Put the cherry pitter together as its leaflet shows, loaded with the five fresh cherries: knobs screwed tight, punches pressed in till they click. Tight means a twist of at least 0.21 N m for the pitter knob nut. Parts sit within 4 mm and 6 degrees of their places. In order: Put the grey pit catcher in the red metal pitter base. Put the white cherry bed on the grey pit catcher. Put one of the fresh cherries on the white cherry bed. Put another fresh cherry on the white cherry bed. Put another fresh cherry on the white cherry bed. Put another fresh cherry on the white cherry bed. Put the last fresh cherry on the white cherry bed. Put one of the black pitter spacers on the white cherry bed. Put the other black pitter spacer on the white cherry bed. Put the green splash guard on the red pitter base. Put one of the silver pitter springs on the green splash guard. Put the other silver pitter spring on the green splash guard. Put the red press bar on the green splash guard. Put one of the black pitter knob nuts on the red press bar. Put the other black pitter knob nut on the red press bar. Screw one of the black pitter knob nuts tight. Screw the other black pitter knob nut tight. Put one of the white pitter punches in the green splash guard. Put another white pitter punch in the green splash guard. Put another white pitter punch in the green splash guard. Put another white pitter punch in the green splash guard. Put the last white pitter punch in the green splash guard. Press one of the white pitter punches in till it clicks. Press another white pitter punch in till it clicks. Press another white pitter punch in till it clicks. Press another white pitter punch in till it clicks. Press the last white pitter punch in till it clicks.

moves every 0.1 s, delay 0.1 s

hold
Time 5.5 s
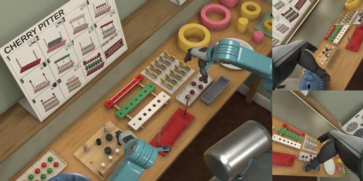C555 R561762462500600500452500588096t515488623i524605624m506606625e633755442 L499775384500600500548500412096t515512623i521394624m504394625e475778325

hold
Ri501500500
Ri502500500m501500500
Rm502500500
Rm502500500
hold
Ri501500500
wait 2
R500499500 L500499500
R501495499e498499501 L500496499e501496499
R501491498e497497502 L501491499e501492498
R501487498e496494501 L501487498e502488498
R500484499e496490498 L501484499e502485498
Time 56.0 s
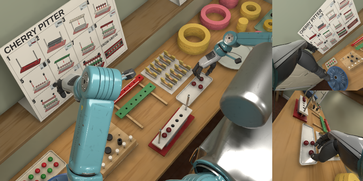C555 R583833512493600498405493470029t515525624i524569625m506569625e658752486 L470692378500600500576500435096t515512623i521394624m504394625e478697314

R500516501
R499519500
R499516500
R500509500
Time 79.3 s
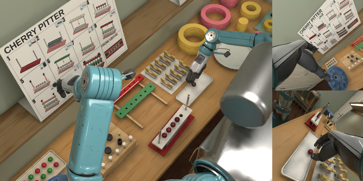C555 R573833505495600495430493429029t515525625i524569625m506569625e642759489 L469692378500600500576500435096t515512623i521394624m504394625e478697314

hold
hold
R501508498
R501516497
R501518497
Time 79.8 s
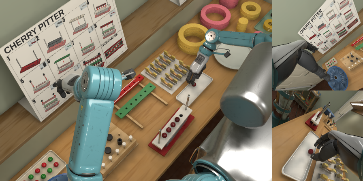C555 R573834505495600495430493429029t515525625i524569625m506569625e641759489 L470692378500600500576500435096t515512623i521394624m504394625e478697314

R500515499e493505499
R500509500e495502500
R500503500500500500500e498500501
hold
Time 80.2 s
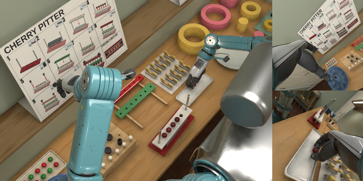C555 R573840504495600495430493429029t515525625i524569625m506569625e639762488 L470692378500600500576500435096t515512623i521394624m504394625e478697314

hold
hold
Rt500507499i500495500m500495500
hold
Ri500495500m500495500
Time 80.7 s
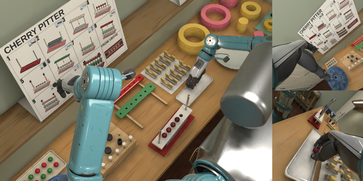C555 R574841504495600495430493429028t515526625i524568626m506568625e639762488 L470692378500600500576500435096t515512623i521394624m504394625e478697314

Rt500504500i500494500m500495500
Rt500498500i500494500m500499500
Rt500499500i500499500
Rt501505499i500499499m500498499
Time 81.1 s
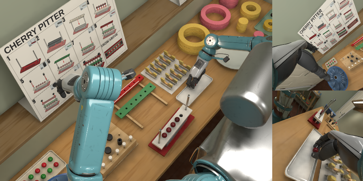C555 R573841504495600495430493429018t515530625i524562626m507563626e639761488 L470692378500600500576500435096t515512623i521394624m504394625e478697314

Rt501511497i499498498m500496498
R500494500t501507498i500499499m500498499
R500484500500502500500i499498499m500497499
R496471499500506500500t500505499i499497499
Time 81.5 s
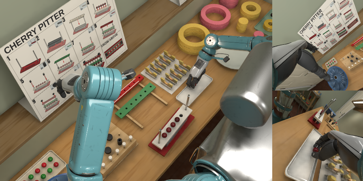C555 R574840504495600495430493429016t515531624i524562625m507563625e640761488 L470692378500600500576500435096t515512623i521394624m504394625e478697314

R490461497500511500500t500506499i499496499
R482459492500515500500
R472463486500517500500t501507498m499496498
R464471479499518501500t501508498
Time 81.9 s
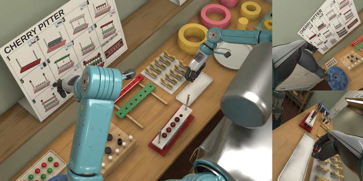C555 R570825502495600496421494439016t515531624i523562625m507563625e647754490 L470692378500600500576500435096t515512623i521394624m504394625e478697314

R460478474499518501500t501509497i500496499
R461483470500519500500m500496499
R463486467500519500500i499495499
R467489462499518500500i499495499m500495499
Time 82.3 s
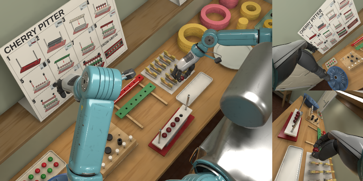C555 R554815492494600498408494462015t515532624i524562625m506563625e645752491 L470692378500600500576500435096t515512623i521394624m504394625e478697314

R473490458499518500500
R481491455500519501500
R491494452500519501500
R502499454500519501500
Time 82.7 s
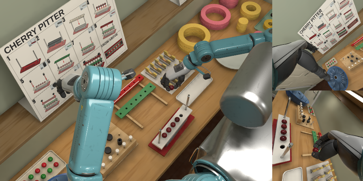C555 R542811475494600499401494487015t515532624i524561625m506562625e640755491 L469692378500600500576500435096t515512623i521394624m504394625e478697314

R513506459500519500500e501522488
R521515467500518500500e508521486
R524524477500517501500
R521525487500514501500
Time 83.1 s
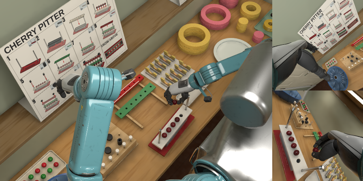C555 R546813458494600501401494514015t515532624i524561625m506562625e640765486 L470692378500600500576500435096t515512623i521394624m504394625e478697314

R515519494500509500500
R508512498500505499500
R503507500
R501503500500501500500
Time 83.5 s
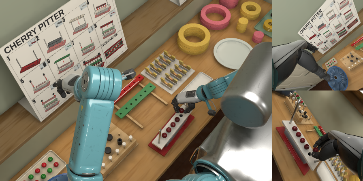C555 R553821454493600502404493528015t515532624i524561625m506562625e645770481 L470692378500600500576500435096t515512623i521394624m504394625e478697314

Rt499509498
hold
hold
hold
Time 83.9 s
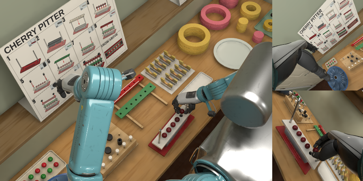C555 R553822454493600502405493529015t515531624i524561625m506562625e645770480 L470692378500600500576500435096t515512623i521394624m504394625e478697314

hold
R500507500
R500514500501501500500
R500515500
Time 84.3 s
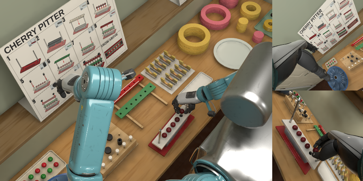C555 R553823454493600502405493529015t514531624i524561625m506562625e645771480 L470692378500600500576500435096t515512623i521394624m504394625e478697314

R500512500
R500507500
hold
hold
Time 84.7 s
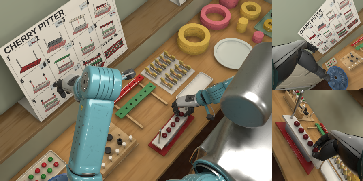C555 R553828454493600503405493530015t514531624i524561625m506562625e645773478 L470692378500600500576500435096t515512623i521394624m504394625e478697314

Rt502509498m500495498
hold
Li501500500m501500500
Li502500500
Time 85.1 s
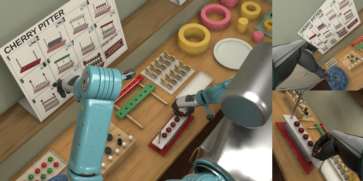C555 R553828454493600503405493530015t515531624i524561625m506562625e645773478 L470692378500600500576500435096t515512623i521394624m504394625e478697314

Lm502500500
Li502500500
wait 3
Rt501507498i499497499m500496498 L501511505500504500500t500498501i500506501m500503500e500505494
R500500500t500502500i500499500m500499500 L502523510500508500500t500492501i500511501m500508500e499510489
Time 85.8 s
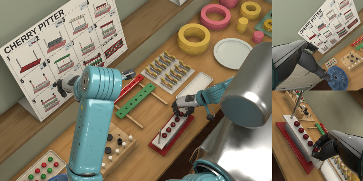C555 R553828454493600503405493530015t515531624i524561625m506562625e645773479 L470692378500600500576500435096t515512623i524395624m506394625e478697314

R500498500t500499500i500501500m500501500 L503536515501513501500t500488501i500514501m500512500e497518487
R500495500t500499500i500501500m500501500 L504544519501515501500t500487501i500512500m500512500e495523489
R500486501t500498500i500502500m500502500 L504549522501516500500i500511500m500512500e495525490
R498475502500501500500t500498500i500503500m500503500 L504550523501517500500t500495499i500511500m500512500e495526493
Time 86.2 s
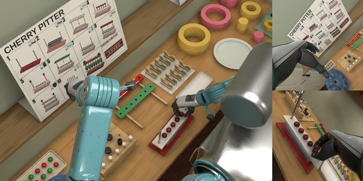C555 R553827454493600503405493530018t515530624i524562626m506564626e645773479 L471705384499600500564501423079t515502625i524409626m506405625e477704310

R490464507500502500500t500495500i500506500m500505500 L505550522501517500500t500497498i500511500m500512500e495527495
R482458514500503500500 L504550522501516500500t500493499i500511500m500512500e495527498
R475461524500504500500 L503550522501515500500t500489500i500512500m500512500e496525498
R474468533500504500500 L503552521501515500500t500489500i500506500m500512500e498521499
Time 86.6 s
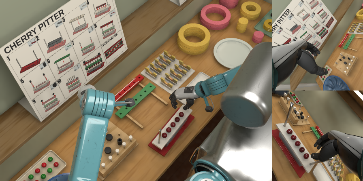C555 R550813457493600503406493533027t515526624i524567626m506568626e641769483 L473726393499600501544502410058t515494624i524422626m506420625e475714308

R479474542500504500500 L504551520501515500500t500489500i500506500m500505500
R488479548500503500500 L504551520502514500500t500489500m500505500
R503483550500503500500 L504551519502514500500t500501500i500502500m500501500
R516487550500503500500 L504552518501514500500t500492499i499506499m500507499
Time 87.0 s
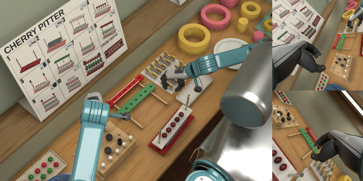C555 R541802474494600503408493538029t515525624i524569626m506569626e636763488 L474748402499600503524503403036t515481624i524431626m506429625e474723309

R529493545500503500500 L505552518501513500500t500498500i500500499m500501500
R537498540500503500500 L505552518501513500500t500495500i500499500
R543505534500503500500 L505552517501513500500t500495499i500500499m500501499
R545512528500503500500 L506551517501512501500t501486497i499506499m500506498
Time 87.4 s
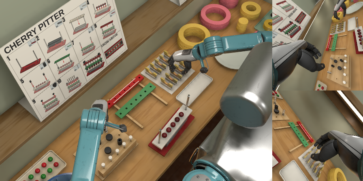C555 R552798493494600503409493541029t515525624i524569626m506569626e650751490 L476770410500600504504504400029t515477624i524433625m506433625e473733313

R544520520500503500500 L507552516501512500500t500499500i500499500m500499500e500520516
R539524514 L507552516501511500500e501521517
R529523508500501500500 L507552515501511500500e502522518
R518518503 L508552515501511500500e503524520
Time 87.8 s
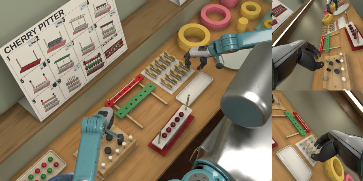C555 R570806502494600503411493545029t515525624i524569626m506569626e664738486 L479792417501600505486505401023t516472624i523433625m506433625e473742319

R508510501500501500500 L509552515501511500500e505524521
L510552513501510500500
L510549511501509500500
L511545509501509500500
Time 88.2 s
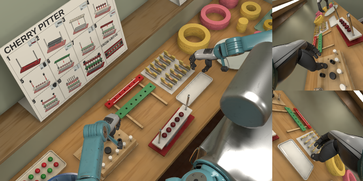C555 R575810503494600503411493546029t515525624i524569626m506569626e666736485 L483814423502600506471506405027t515474624i524432625m506432625e475752328

R500500499 L509534507501507501500
L507522504501504501500
L504511502500502500500
L501504501
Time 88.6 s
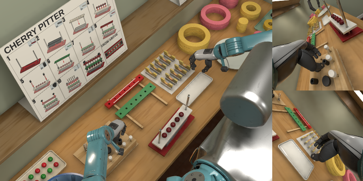C555 R575810503494600503411493546029t515525624i524569626m506569626e666736485 L486829426503600507461507408028t515474624i524432625m506432625e479760334

hold
L500500500
hold
hold
L500508500
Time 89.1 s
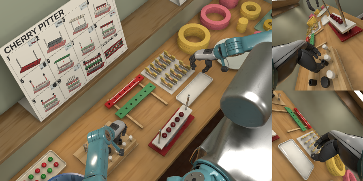C555 R575810503494600503411493546029t515525624i524569626m506569626e666736485 L487830426503600506461507408028t515474624i524432625m506432625e479761335

L500516501
L500518501
L499514501
L500509500
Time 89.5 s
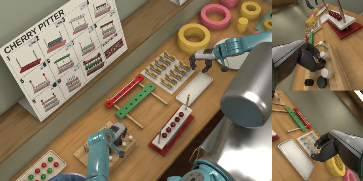C555 R575811503494600503411493546029t515525624i524569626m506569626e666736485 L487836427503600506461507408028t515474624i524432625m506432625e480764336

hold
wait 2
Lt500496500i500504500m500504500
hold
Lt500496500m500504500
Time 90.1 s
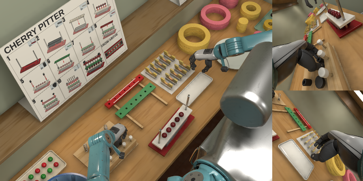C555 R575810503494600503411493546029t515525624i524569626m506569626e666736485 L487837427503600506461507408027t515474624i524432625m506432625e481765337

Lt500496500i500504500m500505500
Li500504500
Lt500496500m500505500
Lt500496500i500504500m500505500
